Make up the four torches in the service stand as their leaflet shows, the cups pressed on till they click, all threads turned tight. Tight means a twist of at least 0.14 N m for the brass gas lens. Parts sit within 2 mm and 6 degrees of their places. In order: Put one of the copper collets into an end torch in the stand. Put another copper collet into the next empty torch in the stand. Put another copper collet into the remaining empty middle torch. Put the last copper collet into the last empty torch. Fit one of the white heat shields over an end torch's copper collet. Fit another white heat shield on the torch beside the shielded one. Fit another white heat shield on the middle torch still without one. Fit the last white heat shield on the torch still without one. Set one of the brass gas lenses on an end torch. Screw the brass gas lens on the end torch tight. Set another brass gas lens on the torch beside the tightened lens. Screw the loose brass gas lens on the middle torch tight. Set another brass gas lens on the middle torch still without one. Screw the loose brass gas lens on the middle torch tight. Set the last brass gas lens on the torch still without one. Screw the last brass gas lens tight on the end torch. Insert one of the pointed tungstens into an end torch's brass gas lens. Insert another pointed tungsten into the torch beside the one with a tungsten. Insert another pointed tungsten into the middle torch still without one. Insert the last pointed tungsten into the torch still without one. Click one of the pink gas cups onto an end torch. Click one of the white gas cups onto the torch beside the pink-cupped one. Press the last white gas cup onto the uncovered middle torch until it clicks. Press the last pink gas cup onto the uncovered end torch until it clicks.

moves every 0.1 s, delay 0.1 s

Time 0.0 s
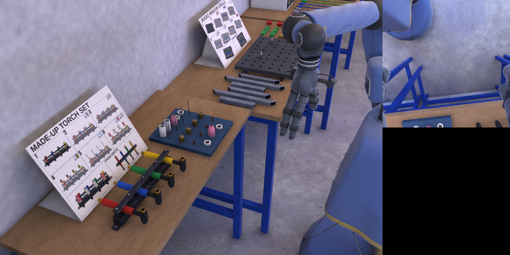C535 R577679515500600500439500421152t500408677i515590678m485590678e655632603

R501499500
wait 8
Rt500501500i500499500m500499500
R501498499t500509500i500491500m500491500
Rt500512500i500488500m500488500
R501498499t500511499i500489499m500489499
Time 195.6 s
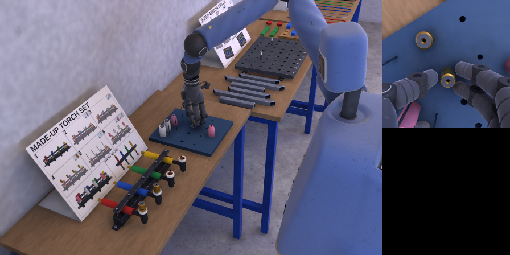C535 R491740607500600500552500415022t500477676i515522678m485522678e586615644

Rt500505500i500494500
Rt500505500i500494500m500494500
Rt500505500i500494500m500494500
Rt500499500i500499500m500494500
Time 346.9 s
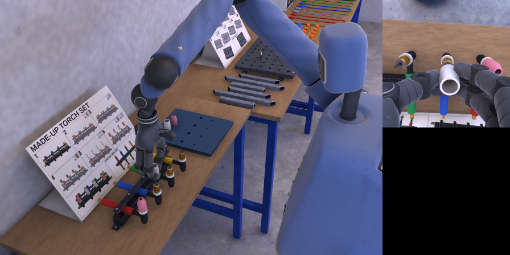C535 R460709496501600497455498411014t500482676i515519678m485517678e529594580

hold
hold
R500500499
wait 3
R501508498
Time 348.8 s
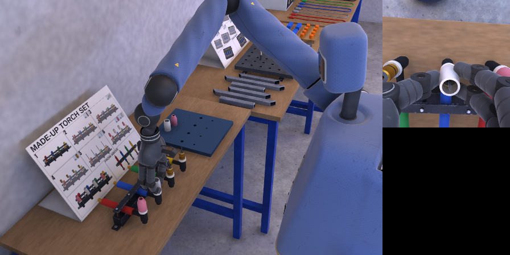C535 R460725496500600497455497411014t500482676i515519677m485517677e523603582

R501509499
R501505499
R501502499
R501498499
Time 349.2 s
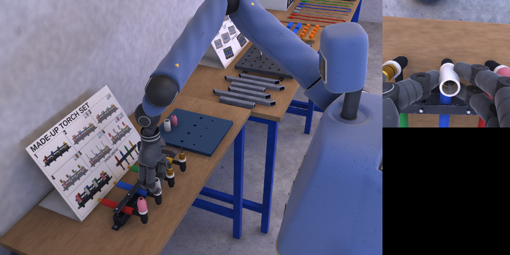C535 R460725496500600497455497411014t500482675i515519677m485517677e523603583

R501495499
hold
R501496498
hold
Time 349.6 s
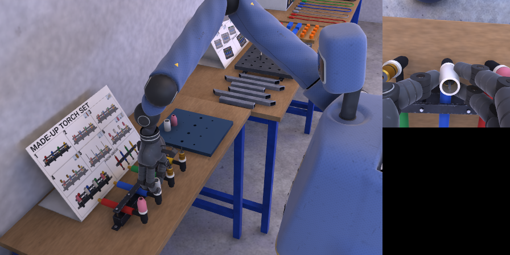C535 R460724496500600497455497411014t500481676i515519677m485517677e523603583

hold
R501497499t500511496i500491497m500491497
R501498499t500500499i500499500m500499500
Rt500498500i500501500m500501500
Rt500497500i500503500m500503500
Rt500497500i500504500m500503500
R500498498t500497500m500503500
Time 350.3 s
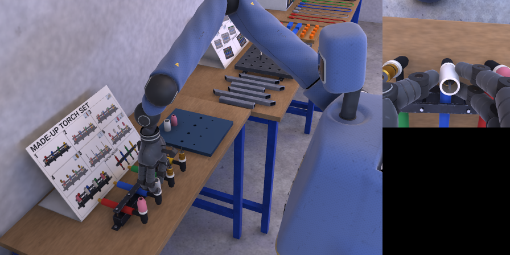C535 R460724496500600497455497411019t500479676i515521678m485519678e523603583

R500491498
R500483498i500499500m500502499
R501477499t500499500i500499500e509488497
R501476499t500499500i500500499m500502500e509487497
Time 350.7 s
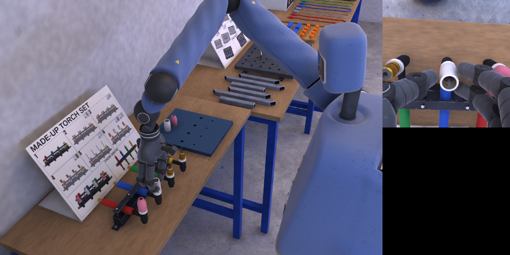C535 R460721496500600497455497411025t500476676i515524678m485522678e524601583

R500474500t500498500i500501500e510487497
R500474504500499499500m500502501
R501482520500496500500i500501501
R502492538500493500500
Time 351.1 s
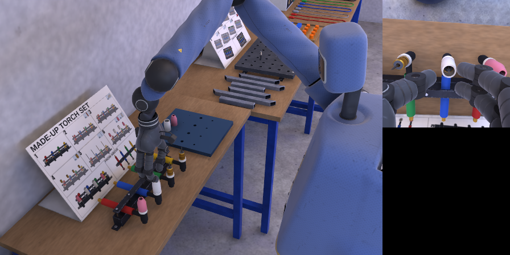C535 R460710497500600497456497410027t500474676i515524677m485524678e529595582

R503502550501491500500e520499527
R503507553501490500500e521500527
R503509552501489500500e520502527
R503509552501489500500e520503526
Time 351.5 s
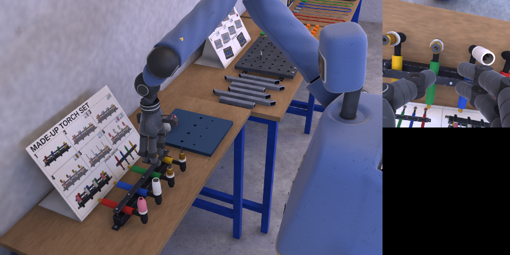C535 R460710517500600497467497406028t500474676i515525678m485525678e538594593

R503509552501490500500e520504525
R503509552501490500500e519504524
R503509553502490500500e518504522
R503509553502489501500e518504521
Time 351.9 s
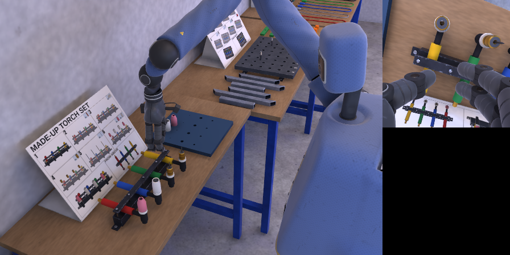C535 R461714540501600497483497402028t500474676i515525678m485525678e547596604

R503509553501489501500e518505520
R503509553501490500500e517505519
R504509553502490500500e515506517
R503509553502490500500e515506516
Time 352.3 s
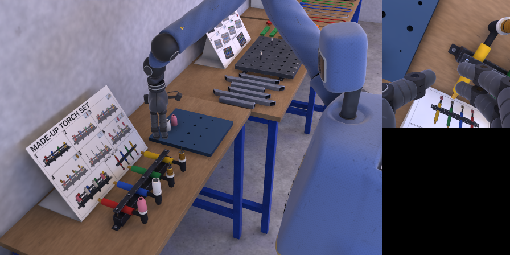C535 R461719563500600498498498400028t500474676i515525678m485525678e555597614

R503509552501490500500e514506515
R503509553501490500500e513515521
R503508549502490500500e510521525
R503508544502491500500
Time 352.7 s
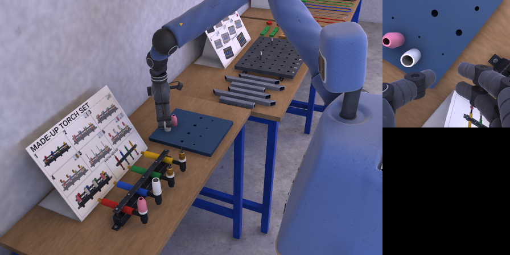C535 R462723586500600498514498401028t500474676i515525678m485525678e561601622

R502508529501494500500
R501507515501497501500e501514511
R500504506e499516511
R500501502501500500500e498514509
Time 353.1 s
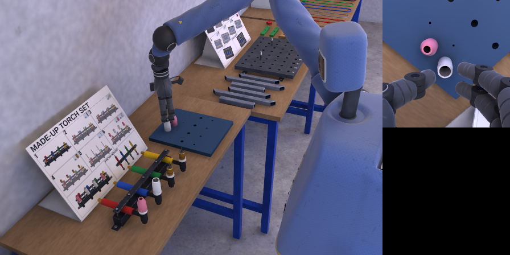C535 R462727601500600499523499403028t500474676i515525678m485525678e564607628

R501500499
hold
hold
hold
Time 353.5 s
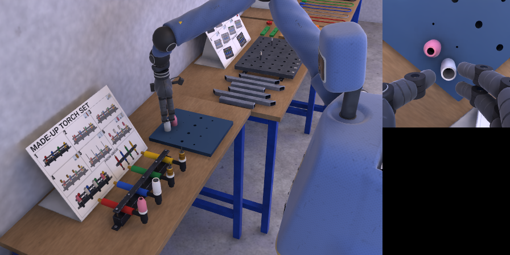C535 R462728602500600500523500403028t500474676i515525678m485525678e564610631

hold
hold
R499506499
R499513498
R500519498
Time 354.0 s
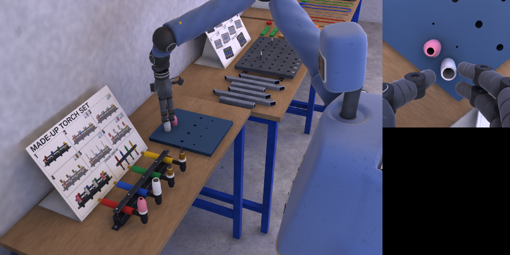C535 R462729602500600500523500403028t500474676i515525678m485525678e564610631

R500520498t500503501i500496500m500496500
R500516498t500504501i500495500m500495500
R500510498t500504500i500495500m500495500
R501505499t500506500i500495500m500495500
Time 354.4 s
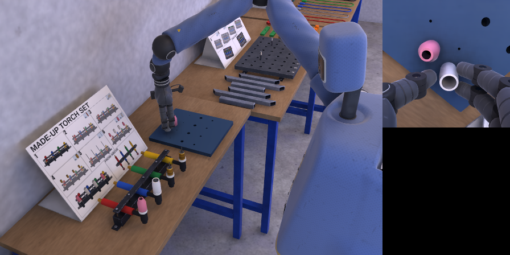C535 R462737601500600500523500403024t500476677i515522678m485522678e561615633

R501501499t500501500i500499500m500495500
Rm500495500
Rt500509496i500493497m500494497
Rt500518493i500486495m500489495
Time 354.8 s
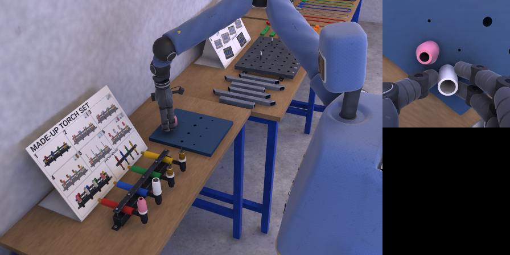C535 R462739601500600500523500403019t500477677i515520679m485518679e561616633

Rt500519493i500486495m500488495
Rt500517493
hold
hold
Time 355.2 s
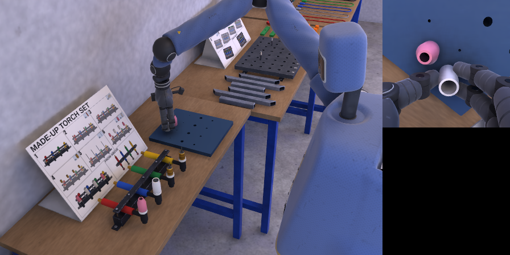C535 R462739601500600500523500403015t500480676i515518678m485518678e561616633

R500493499
R500486497
R501479491500501500500e502490494
R502477482500503500500e501488492
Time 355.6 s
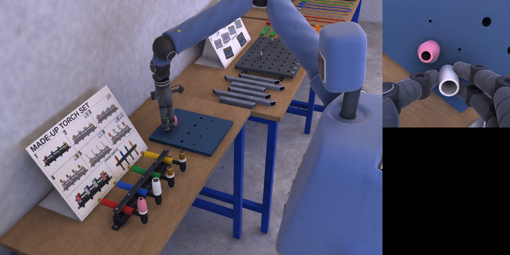C535 R462737601500600500523500403015t500480676i515518678m485518678e562615633

R502477469500507500500e497490491
R502479458500510500500e493492491
R503482452500511499500m500486494e490493490
R503482450499512499500t500519492i500485495m500484494e489493489
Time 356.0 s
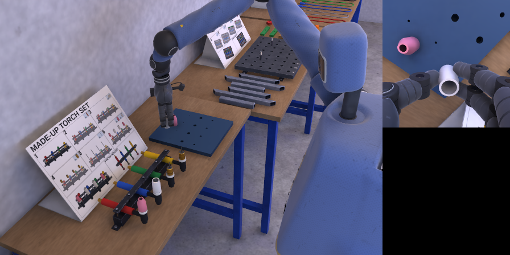C535 R463727590500600500514500401015t500480676i515518678m485518678e561610629

R503481449499512500500t500521491i500483494m500483493e489493488
R503480450499511500500t500522490i500482493m500482493e489493487
R504481450499511500500e488493486
R504482450499512499500e487493485
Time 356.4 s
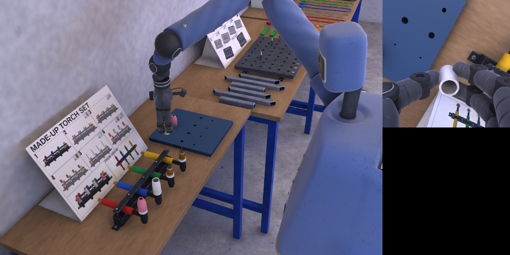C535 R465720569500600500497500400015t500481676i515518678m485518678e557605623

R503481450499512499500
R503481450499511500500
R503482450499511500500
R504482450499511499500e485493481
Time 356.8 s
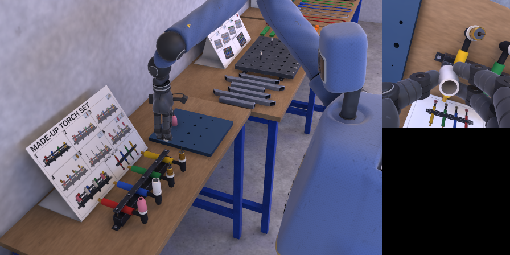C535 R467712548500600499480499402015t500481676i515518678m485518678e552601615

R503482450499512499500e485492479
R503482451499512500500e485493479
R503487454499510500500e484496481
R503493460499509499500
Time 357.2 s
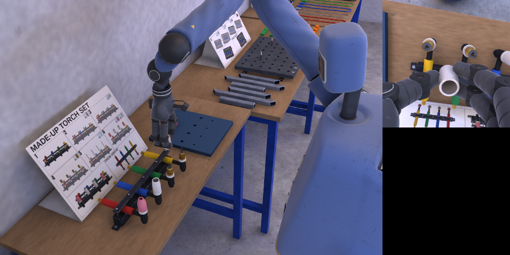C535 R469705527500600499463499407015t500481676i515518678m485518678e545597605

R502505475
R500513490499502500500
R500513499
R501509500
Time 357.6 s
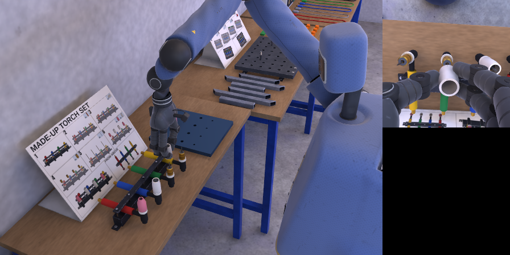C535 R470706516501600498455499411015t500481676i515518678m485518678e540598600

R501504499
R501501498
hold
hold
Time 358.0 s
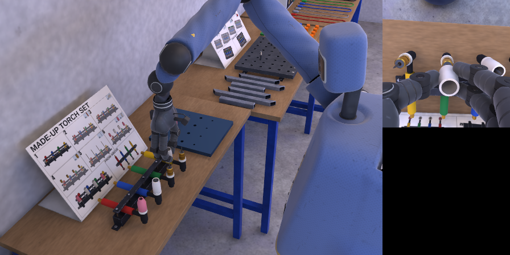C535 R470709516500600497455498411015t500481676i515518678m485518678e539600601

R500499499
hold
R500501498
R501508498
R501516498
R501519499500500501500e494510504
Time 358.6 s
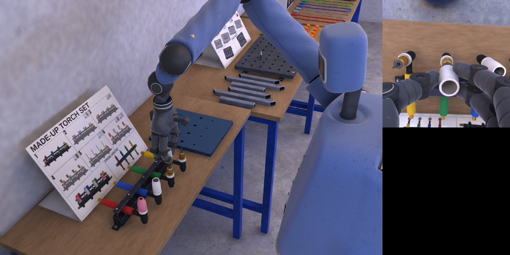C535 R470711516500600497455498411015t500481676i515518678m485518678e538601602

R500516499
R500512498
R501511498
R501513498
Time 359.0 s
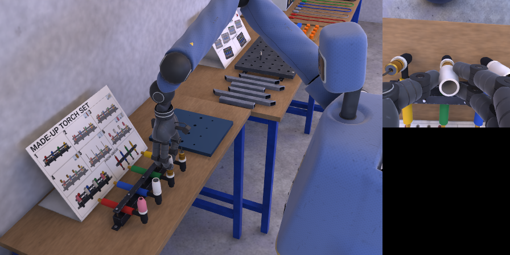C535 R470718516500600497455497411015t500481676i515518678m485518678e535605603

R500515499
R500513499
R501510499
R501508499
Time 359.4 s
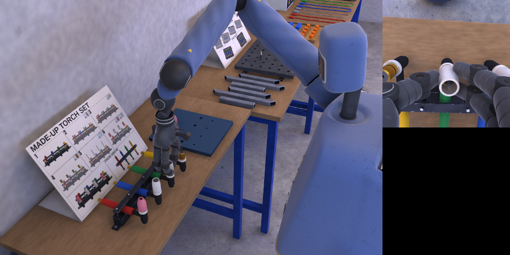C535 R470724516500600497455497411015t500481676i515518678m485518678e533608604

R500511499
R500511499
R500509499
R500506499e499501499
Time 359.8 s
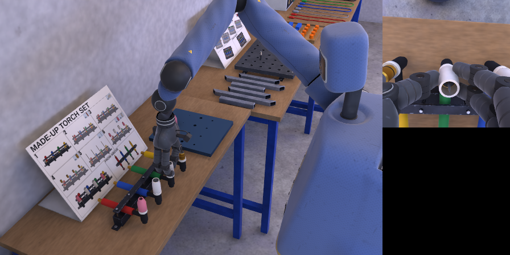C535 R470725516499600497455497411014t500481675i515517677m485517677e532609604

R500502499
R501498499
R500496499
R500496499
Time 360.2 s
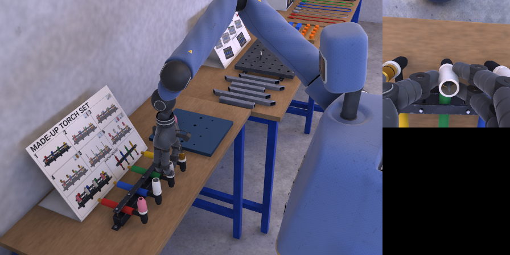C535 R470725516499600497455497411014t500481676i515517677m485517677e533608604

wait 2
R500497499t500512496i500491497m500491497
R500498499t500500499i500499500m500499500
Rt500499500i500501500m500501500
Rt500498500i500503500m500503500
Rt500497500i500503500m500504500
R501498499t500497500i500503500
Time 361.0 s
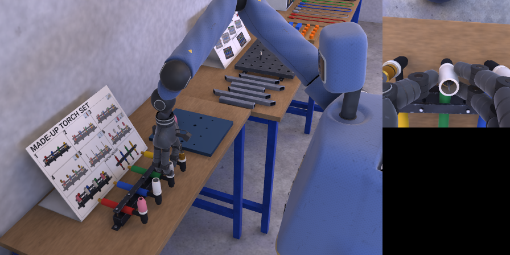C535 R470724516500600497455497411019t500478676i515519678m485519678e533608604

R501491499i500502499
R500483498
R500477498
R501476498i500501500m500502500
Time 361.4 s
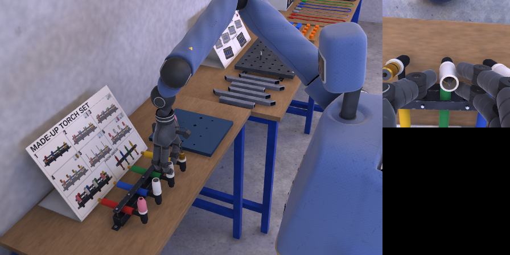C535 R470721516500600497455497411025t500475676i515523677m485523678e534606603

R501474500t500499500i500502501e510487497
R500474504e513486499
R500482520e516493509
R501494537t500499500e519501520
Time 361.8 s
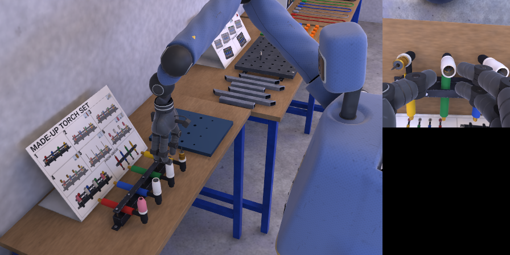C535 R470710517499600497455497411027t500475676i515524678m485524678e539600603

R501504549e521507526
R501509552501500500500e521509527
R502511552e520511526
R502511552e523501519
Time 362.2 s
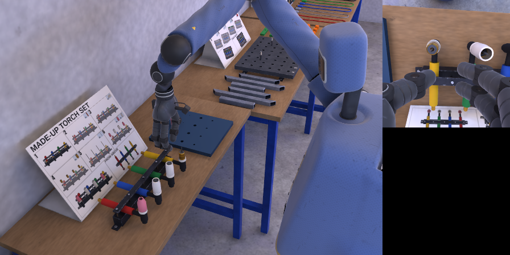C535 R470711536500600497455497411028t500474676i515525678m485524678e548602613

R502512552e525494512
R502510552501500500500e522498513
R502511552e518507517
R501511553502500500500
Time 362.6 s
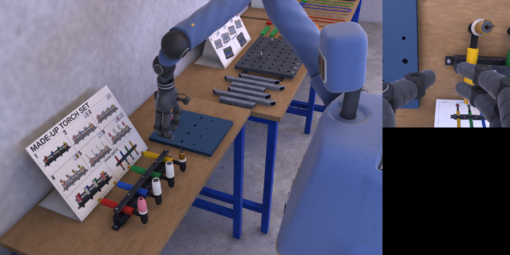C535 R470716559500600497455498411028t500474676i515525678m485524678e559602621

R501512553
R501511552
R501510552e515510515
R502511551502501500500e513509513
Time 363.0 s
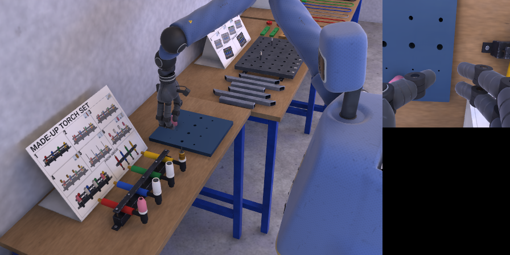C535 R469721583500600498455498411028t500474676i515525678m485524678e566607629

R502510548e511510512
R501509544e508516515
R501506533e506516514
R501504521
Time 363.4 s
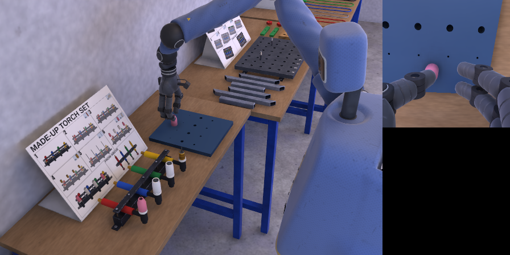C535 R469726604500600499455499411028t500474676i515525678m485524678e571611635

R500501509
R500499503
R500499500
hold
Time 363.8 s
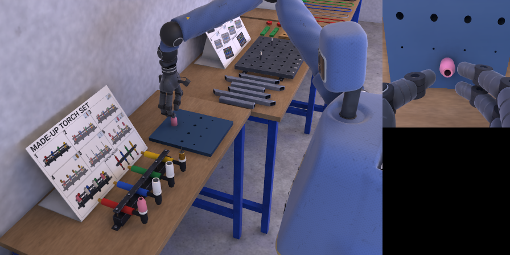C535 R469728610500600499454499411028t500474676i515525678m485524678e572614637

hold
hold
R501505498
R501513498
R500519499
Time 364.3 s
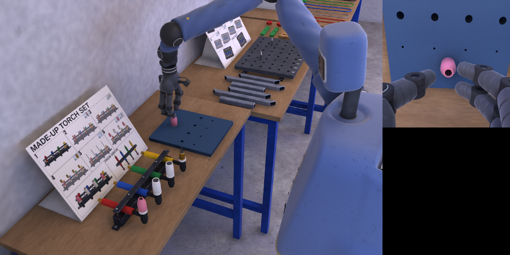C535 R469728611500600500454500411028t500474676i515525678m485524678e572614638

R500519499t500503500i500495500m500495500
R500515498t500504500
R501510498i500495500m500495500
R501504498t500504501i500494500m500494500
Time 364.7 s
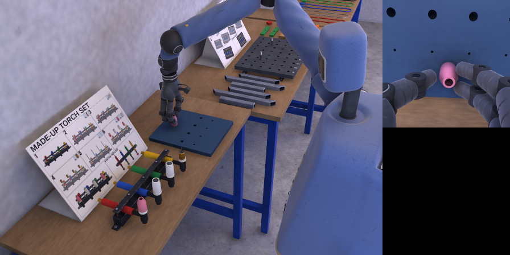C535 R469737611500600500454500411023t500476676i515522678m485521678e570619639

R501501499t500504501i500494500m500494500
Rt500503499i500497499m500497499
Rt500512495i500491496m500491496
Rt500520490i500484493m500484493
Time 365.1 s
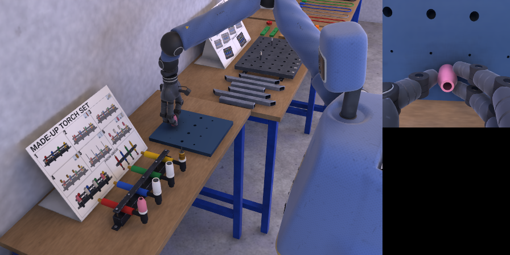C535 R469738610500600500454500411018t500478677i515518679m485518679e570620640

Rt500523489i500482492m500482492
Rt500523490i500481493m500482493
hold
R500498498
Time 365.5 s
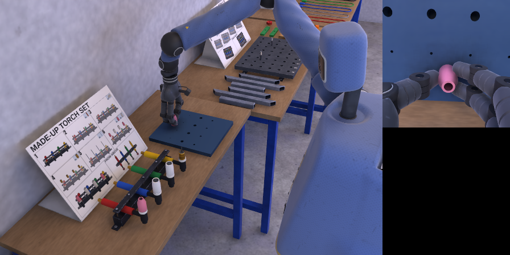C535 R469739611500600500454500411015t500480676i515518678m485517678e570620640

R500493498e499496497
R500486497
R501479491
R502475483
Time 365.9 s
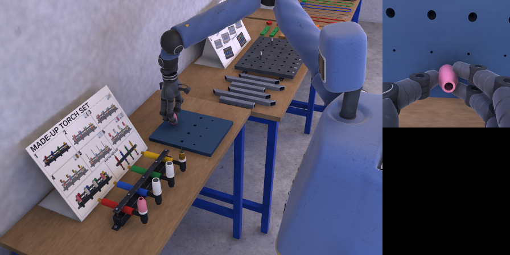C535 R469735610500600500454500411015t500480676i515518678m485517678e571618639

R504475470
R505477458e496487489
R505479451e493486488
R505479450e493487488
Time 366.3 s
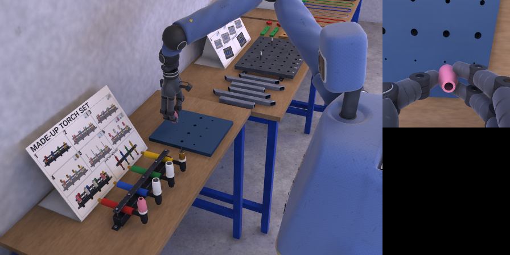C535 R471726596500600500454500411015t500480676i515518678m485517678e571612635

R505479450499499499500e492488488
R506480451498499499500e492490488
R506479451e492489488
R506478450e491488486
